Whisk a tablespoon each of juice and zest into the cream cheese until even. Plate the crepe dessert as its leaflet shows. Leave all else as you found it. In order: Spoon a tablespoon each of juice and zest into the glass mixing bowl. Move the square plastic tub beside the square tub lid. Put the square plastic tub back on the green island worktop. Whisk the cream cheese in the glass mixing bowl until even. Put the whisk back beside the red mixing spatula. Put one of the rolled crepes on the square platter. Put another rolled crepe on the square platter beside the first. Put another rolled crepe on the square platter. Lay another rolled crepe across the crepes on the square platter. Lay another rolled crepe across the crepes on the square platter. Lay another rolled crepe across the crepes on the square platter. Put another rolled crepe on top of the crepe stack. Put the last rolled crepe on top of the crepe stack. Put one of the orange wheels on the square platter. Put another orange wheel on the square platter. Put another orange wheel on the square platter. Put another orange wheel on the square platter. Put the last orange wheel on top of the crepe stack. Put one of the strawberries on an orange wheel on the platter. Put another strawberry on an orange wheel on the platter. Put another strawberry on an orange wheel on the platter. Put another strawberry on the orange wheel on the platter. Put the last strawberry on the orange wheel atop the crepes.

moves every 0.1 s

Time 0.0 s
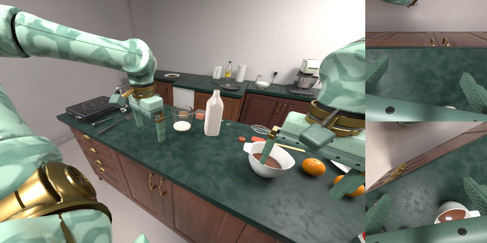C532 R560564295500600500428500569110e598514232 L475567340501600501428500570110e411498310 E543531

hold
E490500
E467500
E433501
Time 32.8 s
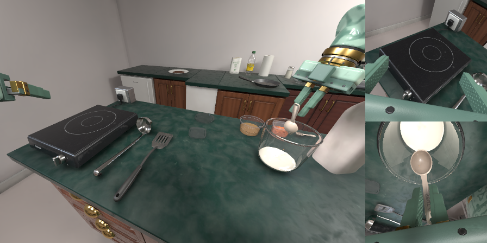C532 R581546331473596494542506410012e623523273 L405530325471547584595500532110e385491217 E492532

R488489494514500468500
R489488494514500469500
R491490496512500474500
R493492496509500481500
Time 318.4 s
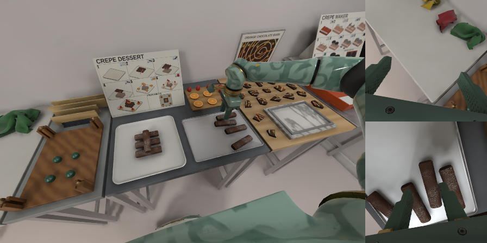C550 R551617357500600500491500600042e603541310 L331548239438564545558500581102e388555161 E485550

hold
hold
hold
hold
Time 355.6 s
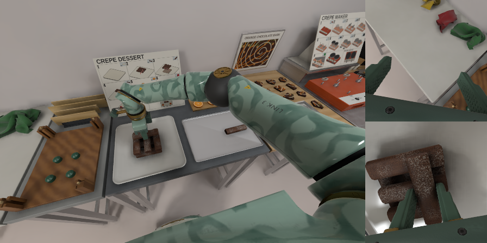C550 R459625334500600500475500597032e527550316 L331548239438564545558500581102e389556161 E485550

hold
R500499500
hold
hold
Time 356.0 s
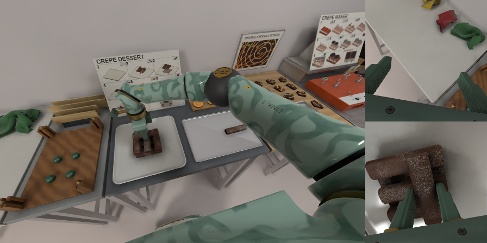C550 R459625334500600500475500597032e527550316 L331548239438564545558500581102e389556161 E485550

hold
hold
hold
hold
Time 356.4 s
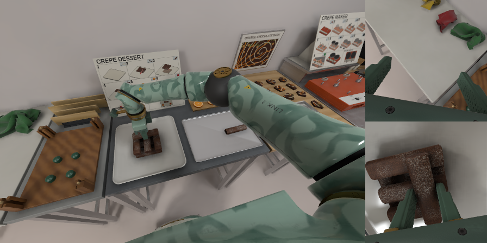C550 R459625334500600500475500597032e527550316 L331548239438564545558500581102e389556161 E485550

hold
R501486500
R506475501
R527478503
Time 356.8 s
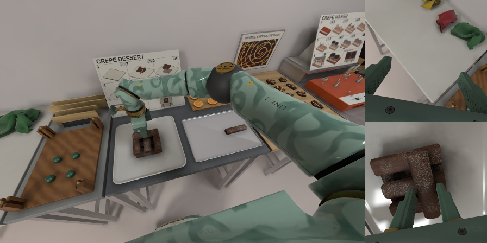C550 R460620334500600500475500597032e528547317 L331548239438564545558500581102e389556161 E485550

R550490506500500500503
R565497508
R568500508
R567501507
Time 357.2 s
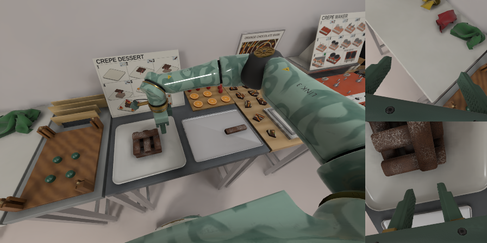C550 R483618337500600501475499597035e552542323 L331548239438564545558500581102e388556160 E485550

R566501507
R568500507499499500500
R569500507499499500504
R568501507
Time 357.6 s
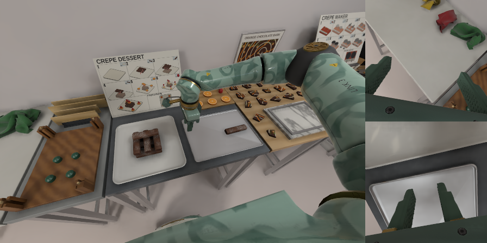C550 R507618340499600501474499597035e578540322 L331548239438564545558500581102e389556161 E485550

R567501507
R567501508
R567501508
R567501508
